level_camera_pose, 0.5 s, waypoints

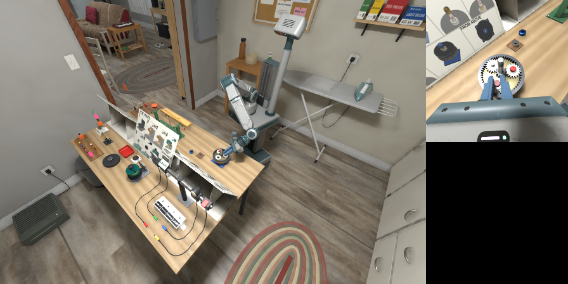R 78 905 770, -71 69 -11, -15 0 99, 13. Base. Camera 1811, -1 72 69, 100 1 0
R519726442429569489485500599013 B500500500

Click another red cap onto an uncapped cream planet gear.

R519727442429569488483500599000
